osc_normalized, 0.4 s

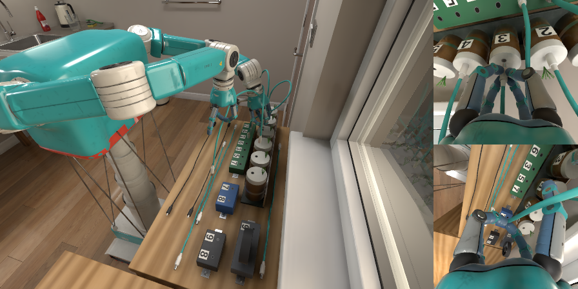R 463 40 256, -2 4 -100, 94 -35 -3, 0, tips 0 -6 112, 75 0 122, 0 8 112, -76 0 122. L 587 201 159, 35 -7 -93, -53 81 -26, 6, tips 0 8 122, 13 0 122, 0 -11 122, -7 0 121. Base. Camera 628 -539 672, -24 72 -66, 96 29 -4

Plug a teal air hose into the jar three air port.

[0.000, 0.000, 0.000, 0.000, 0.000, 0.000, 1.00, 0.000, 0.000, 0.000, 0.000, 0.000, 0.000, 0.000, 0.000, 0.000, 0.000, 0.000, 0.000, -0.004, 0.003, -0.072, -0.009, 0.017, 0.002, 1.00, 0.000, 0.000, 0.000, 0.000, 0.000, 0.000, 0.000, 0.000, 0.000, 0.000, 0.000, 0.000, 0.000, 0.000, 0.000]
